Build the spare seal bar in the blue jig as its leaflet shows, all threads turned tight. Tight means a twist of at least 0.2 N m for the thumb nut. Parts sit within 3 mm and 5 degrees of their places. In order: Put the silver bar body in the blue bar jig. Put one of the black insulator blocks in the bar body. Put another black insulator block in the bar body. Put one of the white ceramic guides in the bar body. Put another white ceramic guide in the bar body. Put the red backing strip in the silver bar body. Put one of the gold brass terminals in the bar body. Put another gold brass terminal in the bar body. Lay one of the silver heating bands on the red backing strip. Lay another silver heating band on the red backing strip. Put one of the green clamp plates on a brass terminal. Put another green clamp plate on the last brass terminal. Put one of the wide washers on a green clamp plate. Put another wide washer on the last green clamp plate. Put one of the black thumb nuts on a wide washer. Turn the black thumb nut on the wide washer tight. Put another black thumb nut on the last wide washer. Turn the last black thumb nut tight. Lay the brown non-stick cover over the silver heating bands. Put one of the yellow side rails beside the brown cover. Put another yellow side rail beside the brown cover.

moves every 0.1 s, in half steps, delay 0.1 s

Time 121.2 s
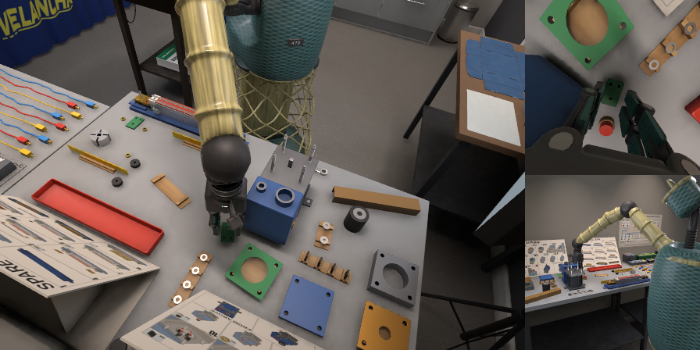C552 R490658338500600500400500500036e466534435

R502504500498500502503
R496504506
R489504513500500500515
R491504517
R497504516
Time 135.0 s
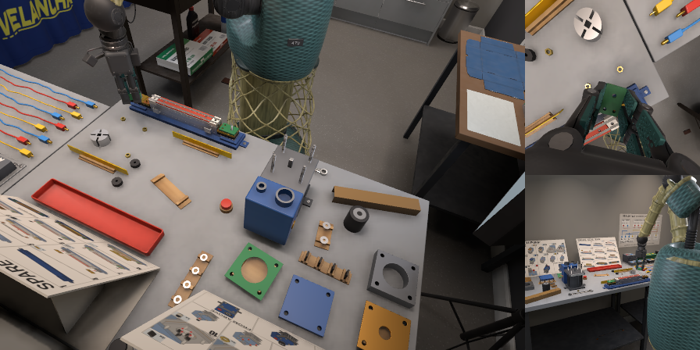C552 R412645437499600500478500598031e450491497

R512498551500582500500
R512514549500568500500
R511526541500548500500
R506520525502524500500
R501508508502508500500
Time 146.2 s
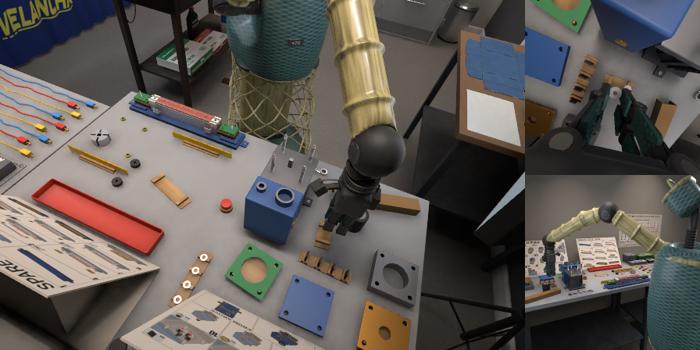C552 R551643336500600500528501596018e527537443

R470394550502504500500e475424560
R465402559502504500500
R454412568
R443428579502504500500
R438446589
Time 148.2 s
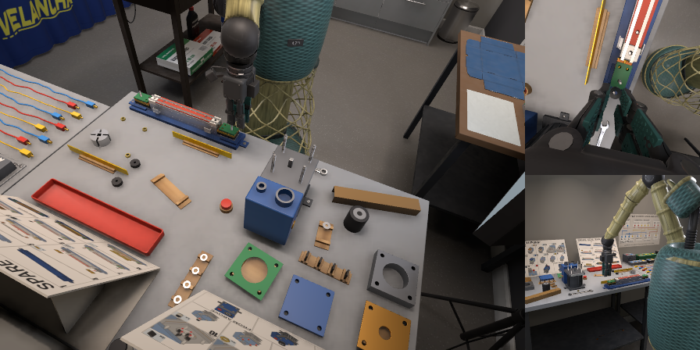C552 R492643413500600500540500592018e498493488

hold
hold
hold
R502502500
R504504500
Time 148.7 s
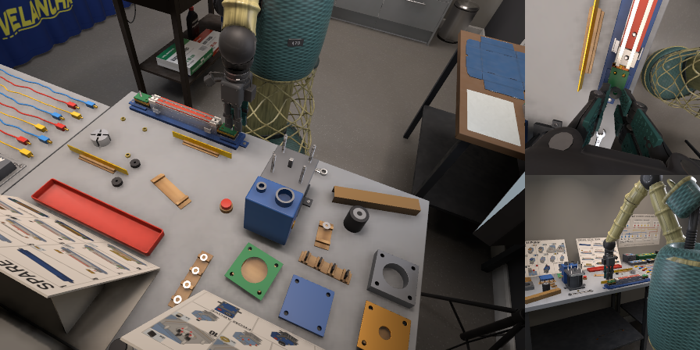C552 R491648416500600500540500592018e497494486

R506506502
R504506500
R500504500
R500502500
R500502500
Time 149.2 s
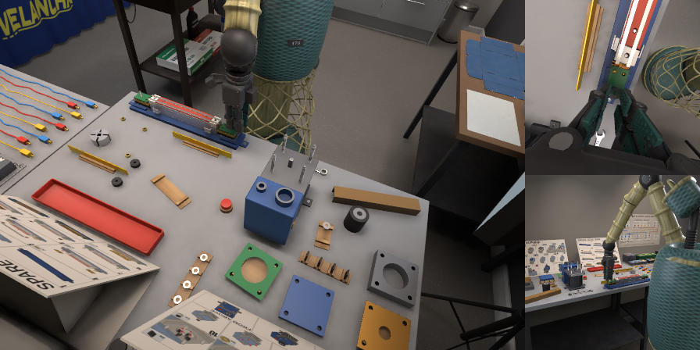C552 R491650416500600500540500592018e498494485

R500502500
R498502500
R498502502
R500502502
R500502500
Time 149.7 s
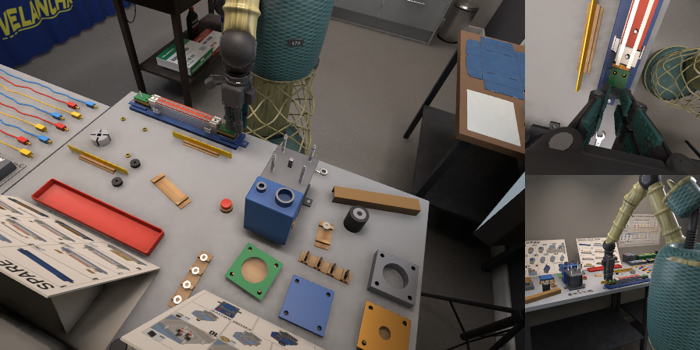C552 R491651416500600500540500592018e498494484

R500502500
R500504500
hold
R502506500
R502508500
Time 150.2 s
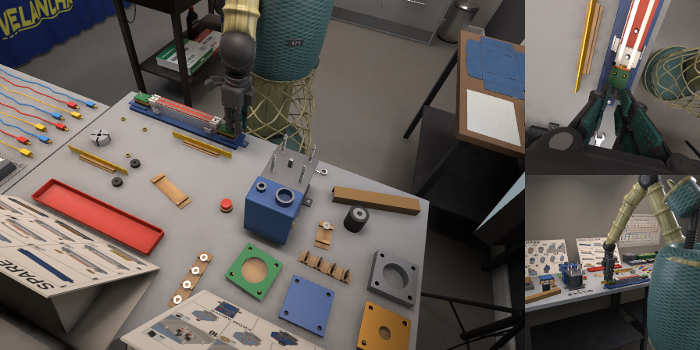C552 R491652416500600500540500592018e498495483

R502510500
R502510500
R500508500
R500496500
hold
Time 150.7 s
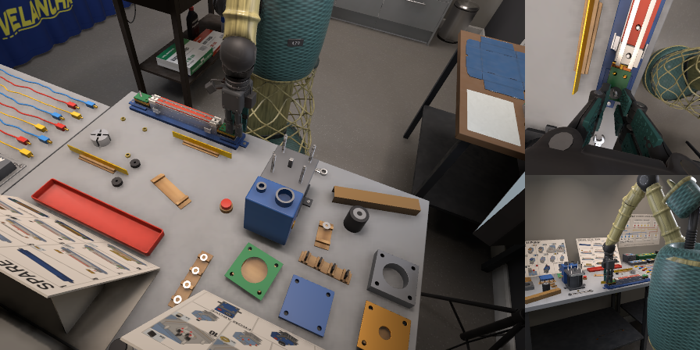C552 R491654416500600500540500592018e498496481

hold
hold
hold
hold
hold
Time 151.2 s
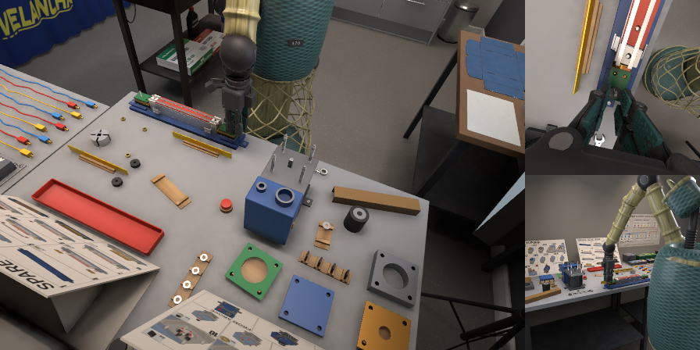C552 R491653416500600500540500592018e498495482

R502502500
R502504500
R500504500
R500504500
hold
hold
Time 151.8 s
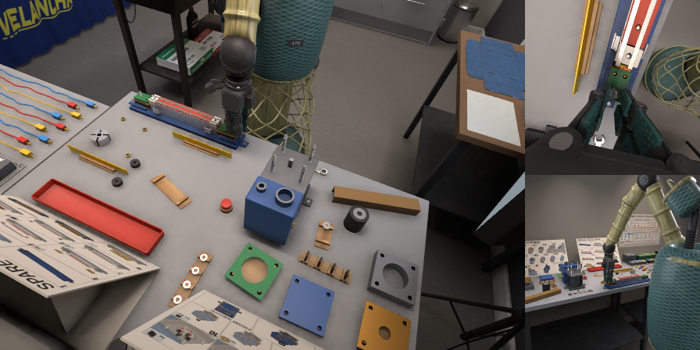C552 R491654416500600500540500592018e498496481

hold
R502500500500500500510
R502500500500500500508
hold
hold
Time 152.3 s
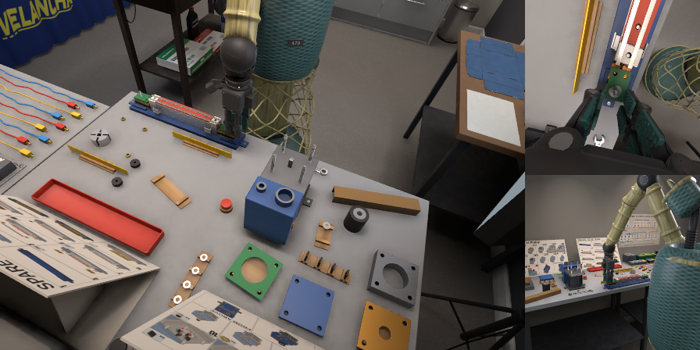C552 R491654416499600500540500592027e498496481

R500496500
R500488500
R502466496
R507434487
R516408473
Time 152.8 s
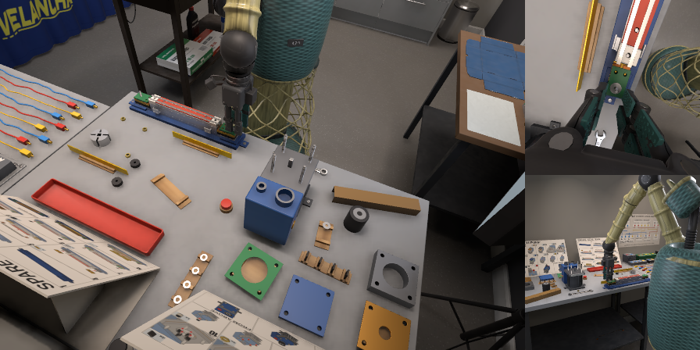C552 R492649415500600500540500592027e498494484

R532400457500498500500e514482549
R547402440500496500500
R556412428
R565422421502496500500
R571432416
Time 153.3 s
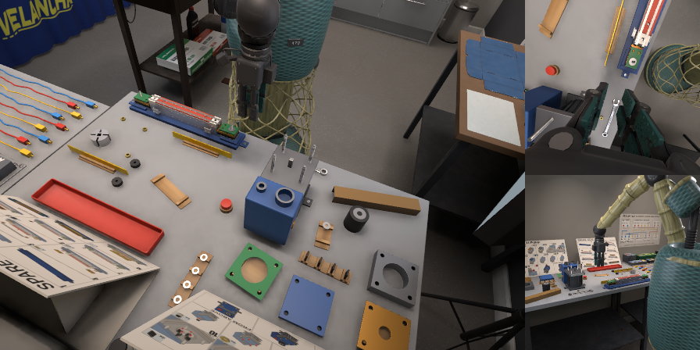C552 R502623400499600500538501593027e504491495

R576442412500496498500
R578452408500496498500e524526454
R580466406500494500500e525534442
R582482403
R586500403498496498500
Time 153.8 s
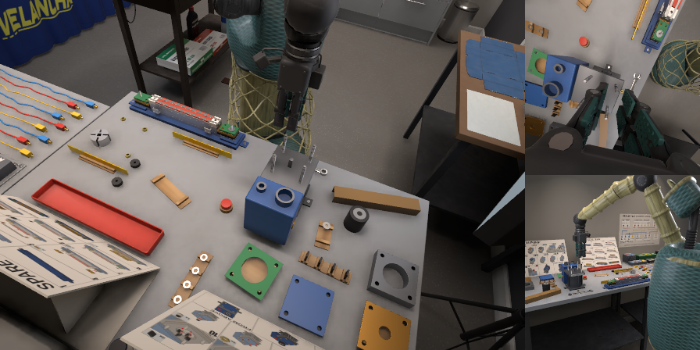C552 R523609376499600501534500594027e513498485

R584520405498494498500
R576546410
R567574419498496500500
R556598434498496500500
R540612451498496498500
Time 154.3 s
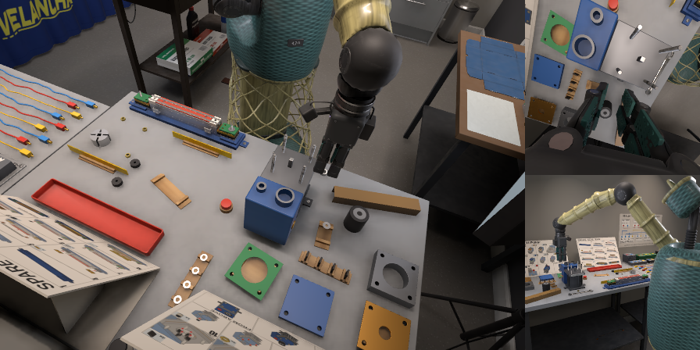C552 R543620352499600501530500595027e523515463

R525620466
R512624479498498498500e509558447
R507614489e504550456
R502592496
R498562500
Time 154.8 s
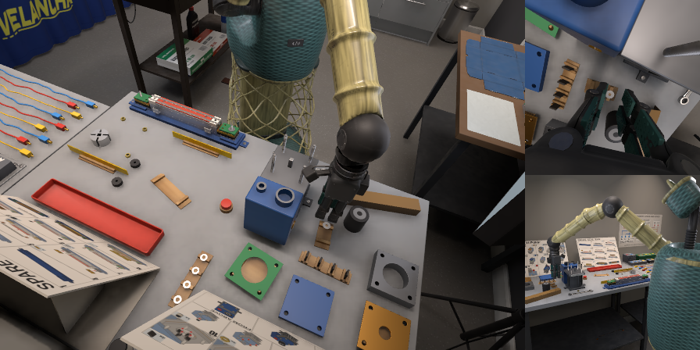C552 R549650345500600501528500596027e527532448

R498528502
R500508502
hold
hold
R500502500
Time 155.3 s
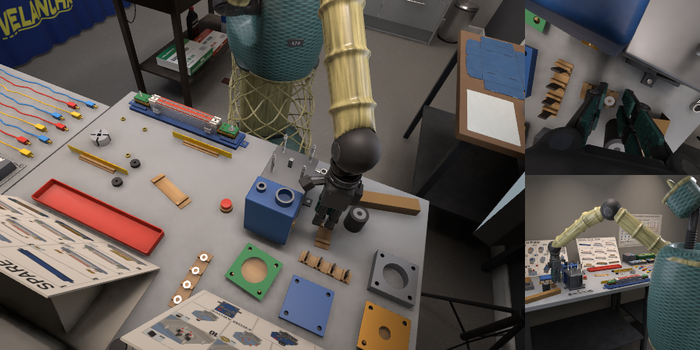C552 R548656345500600500528500596027e528535445

R498506500
R498510498
R498512498
R500510500
R500510502
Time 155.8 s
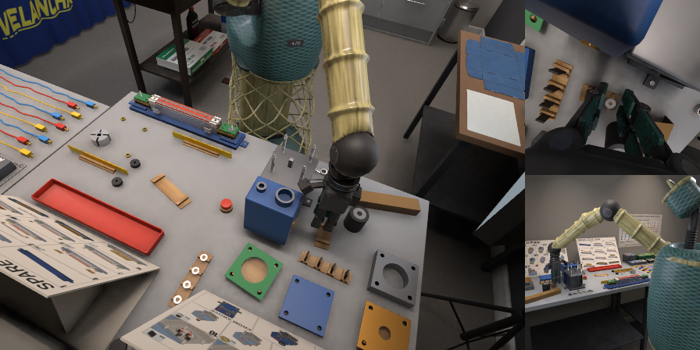C552 R548658344500600500528500596027e528536444

R500512502
R500512500
R500512500
R500510500
R500510500
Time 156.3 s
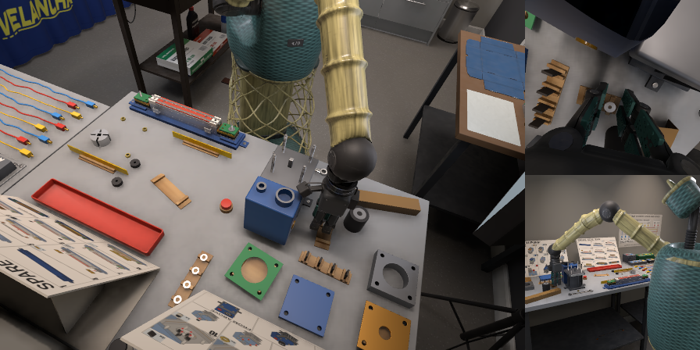C552 R548662345500600500528500596027e528538443

R500510500
hold
hold
hold
hold
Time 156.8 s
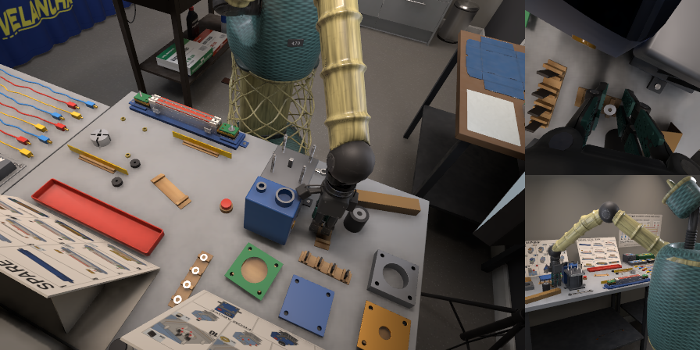C552 R548663345500600500528500596027e528539443

R500500500500500500473
hold
hold
hold
hold
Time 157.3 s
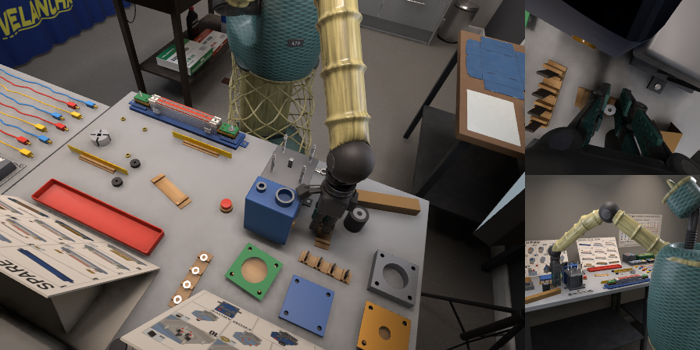C552 R548663345500600500528500596018e528539443

hold
R502464500
R504426498
R504394500
R500382504502502500500
R491376509502506500500
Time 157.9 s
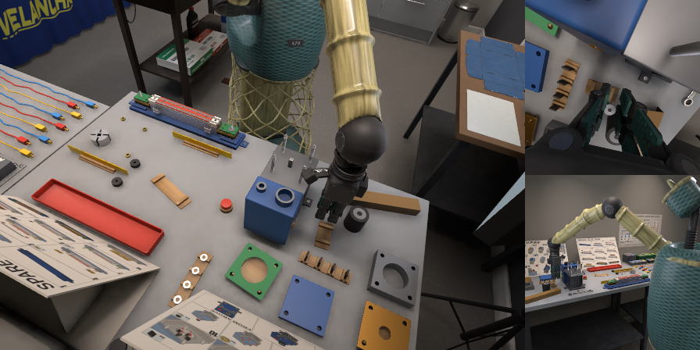C552 R548646345500600499528500596018e528533447

R480378518500510500500e482442547
R465386533500510502500e475436554
R448398546502510500500e473434560
R429424558502510500500e469434564
R414450569502510500500
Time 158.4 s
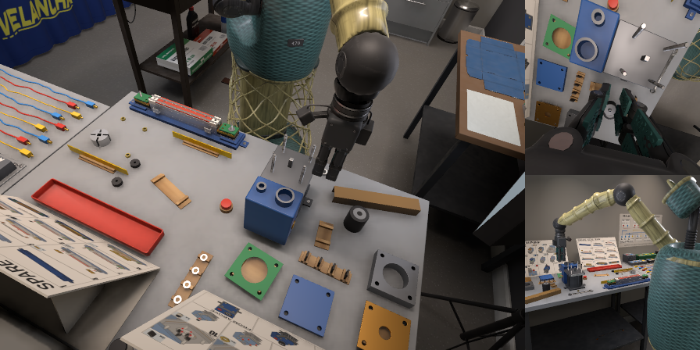C552 R539616353500600499537500593018e522516462

R405476576
R401492580
R401506580
R401514578
R401520578e450464546
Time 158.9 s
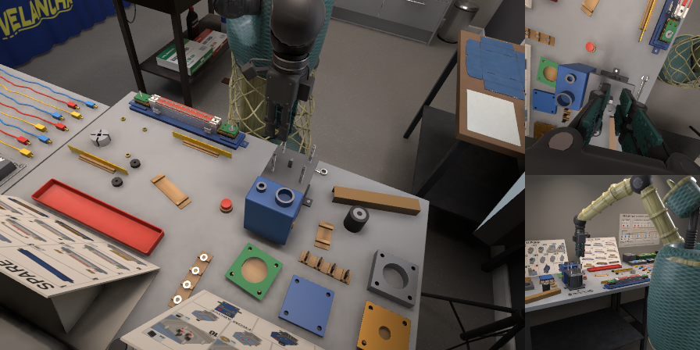C552 R513612374501600500540500592018e511500479

R401522578e448468544
R401524578e450472542
R401526578e449474538
R403526576e449478536
R401526576e449480534
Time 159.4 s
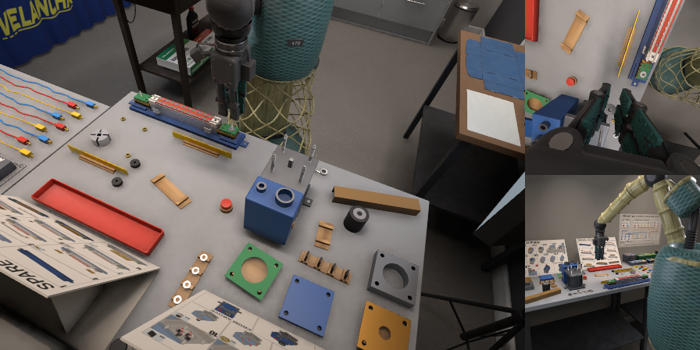C552 R486618395501600500540500592018e496491491

R401528576e447484534
R401528576e445486533
R401528576e447488532
R401526574e447490530
R401526574e447492528
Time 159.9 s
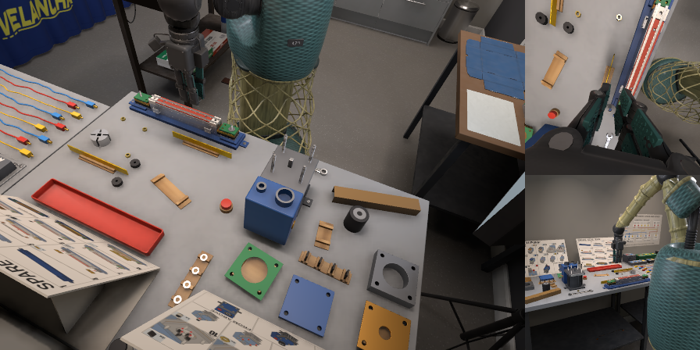C552 R460626416501600500539500592018e480487501

R401528576e468494521
R399528574e489498509
R402530572e492500499
R402532572e480502496
R400536570e471506490
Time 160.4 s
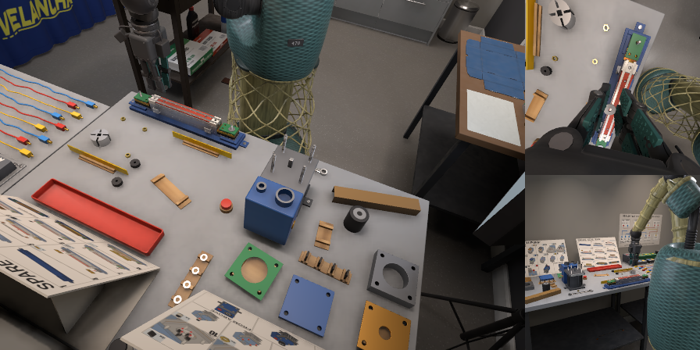C552 R433634436501600500539500592018e469485506

R404546564e481512466
R415552557e493518441
R436552541e489520437
R456544526e476518454
R475526514
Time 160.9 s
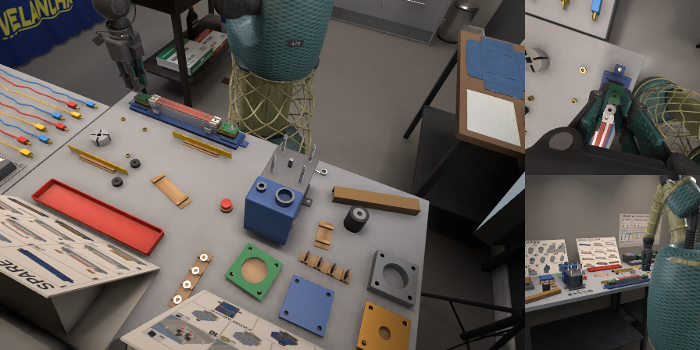C552 R411647450501600500540499592018e461489498

R492508505
R502500500500500502500
hold
R500500500
R500502502
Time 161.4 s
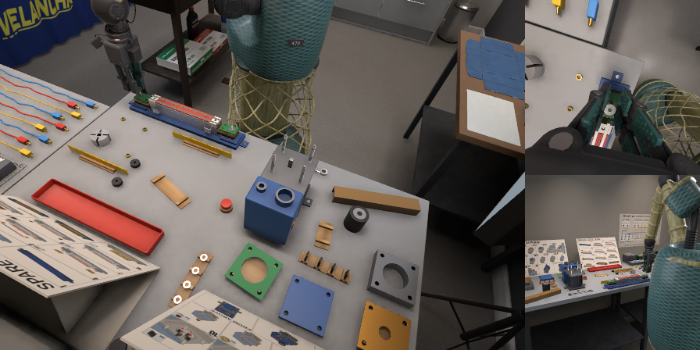C552 R409649451500600500540500592018e459490494

R504506502
hold
R502504500
hold
R500502502
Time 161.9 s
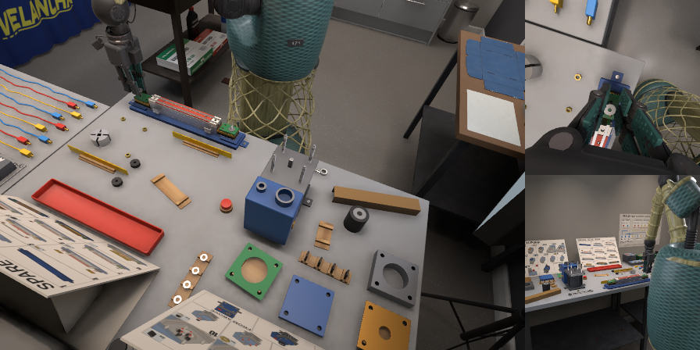C552 R409650451500600500540500592018e458491494

R500502502
R500504500
hold
R500502500
hold
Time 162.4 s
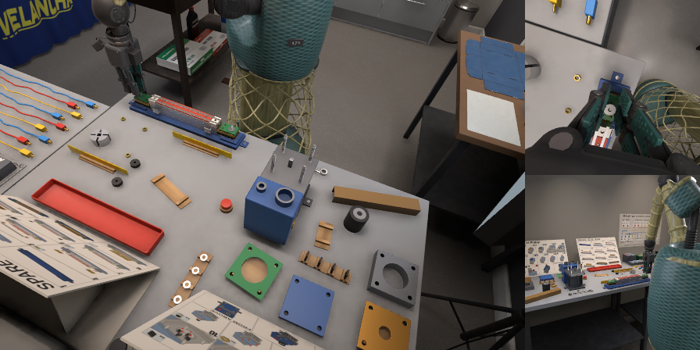C552 R409651451500600500540500592018e457491493

R500502502
R500504500
R500504500
R500500500
hold
hold
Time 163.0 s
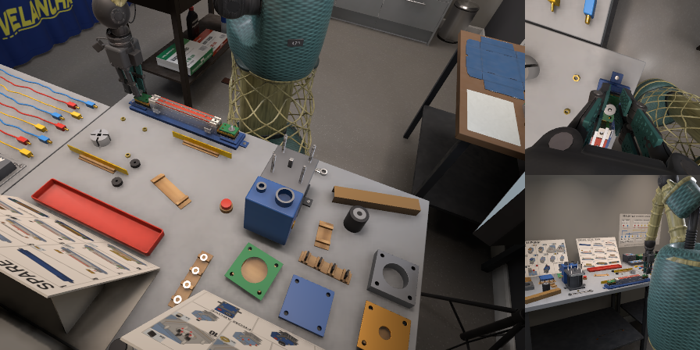C552 R409652452500600500540500592018e457491493

hold
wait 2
R500494500
R500488500
hold
hold
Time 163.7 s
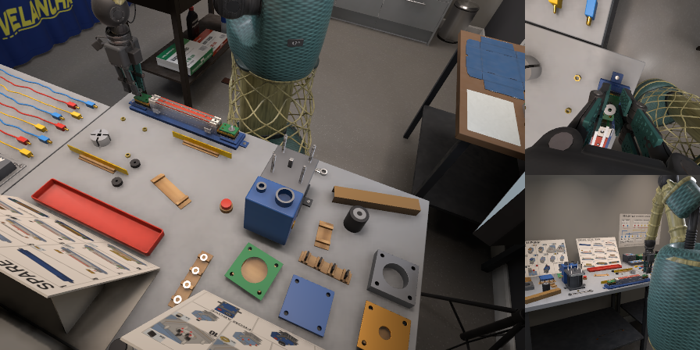C552 R409650452500600500540500592018e458491494

hold
hold
R502502500
R502506500
R500506500
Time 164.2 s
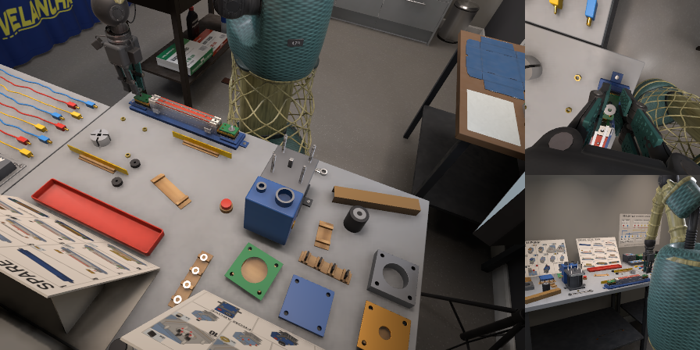C552 R409650452500600500540500592018e458491494

R500504500
R500502500
R502498500
hold
hold
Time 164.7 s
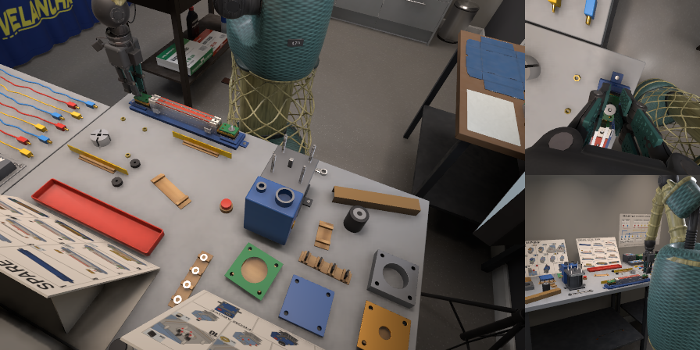C552 R409651452500600500540500592018e457491493

hold
R500500500
hold
R500498500
R502492500
R502490500
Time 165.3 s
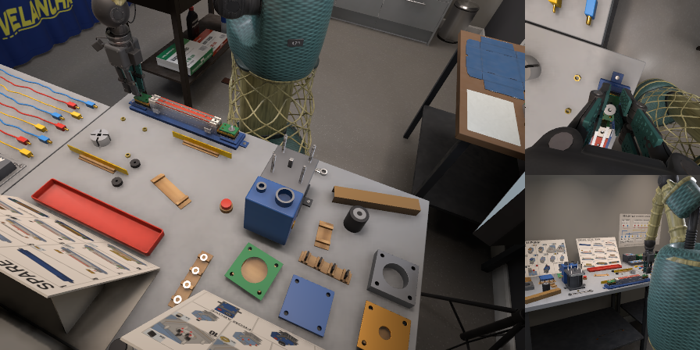C552 R409651451500600500540500592018e457491493

hold
hold
hold
R500500502
R500502504
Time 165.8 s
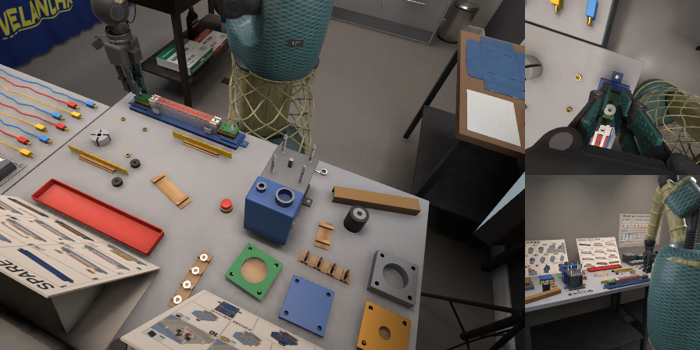C552 R409650451500600500540500592018e458491494

R500504504
R500504502
R500504500
hold
R500502500
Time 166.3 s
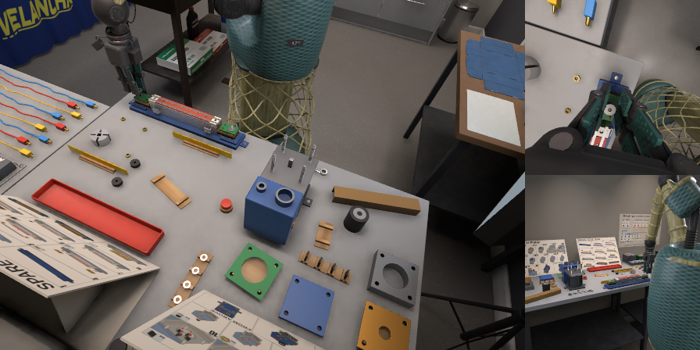C552 R409651452500600500540500592018e457491494

hold
R500502500
R500500500
hold
hold
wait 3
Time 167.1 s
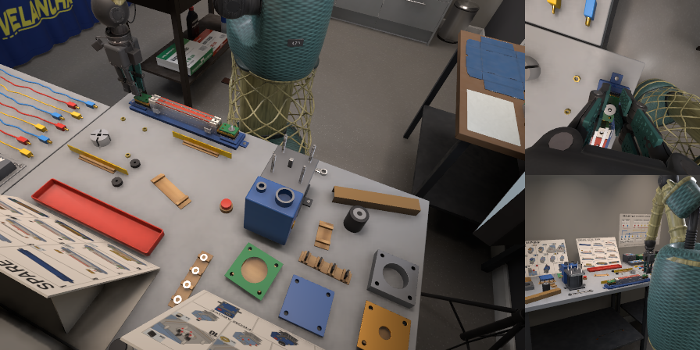C552 R409651452500600500540500592018e457491493

R502494502
R502490502
R502492500
hold
hold
hold
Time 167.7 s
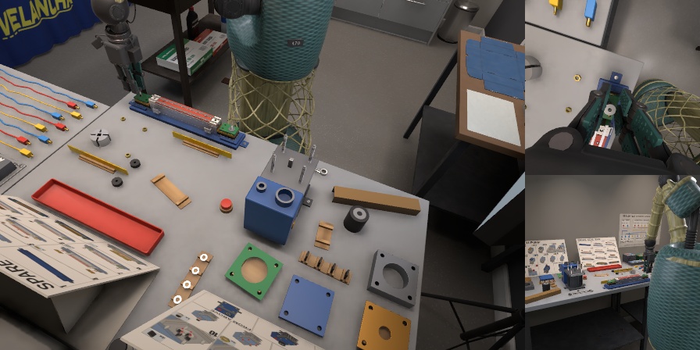C552 R409650452500600500540500592018e458491494

hold
R502500498
R502504498
R502504498
R500502500
R500502500
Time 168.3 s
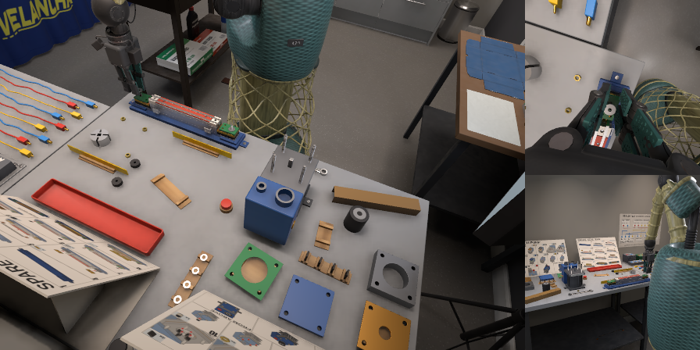C552 R409650452500600500540500592018e458491493

R500502500
R500502500
R500502500
R500502500
R500504500
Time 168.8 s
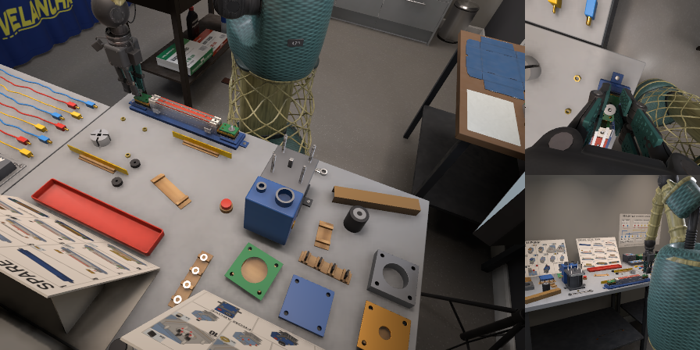C552 R409651452500600500540500592018e457491493

R500500500
hold
hold
hold
hold
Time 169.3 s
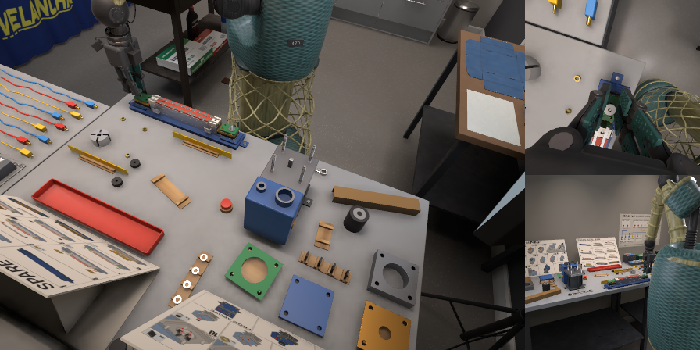C552 R409651452500600500540500592018e457491493

hold
R500494500
R500490500
hold
hold
hold
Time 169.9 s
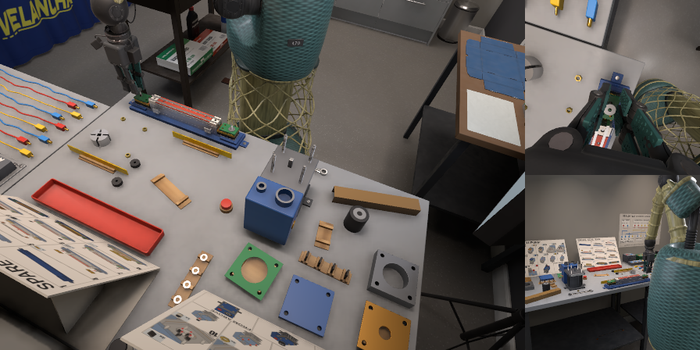C552 R409650452500600500540500592018e458491494

hold
R504500500
R506502501
R504504500
hold
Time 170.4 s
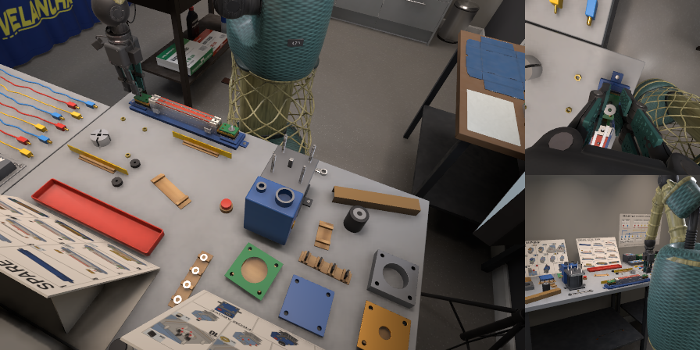C552 R409650451500600500540500592018e458491493

R500502502
R500502502
R500502500
R500502500
R500504500
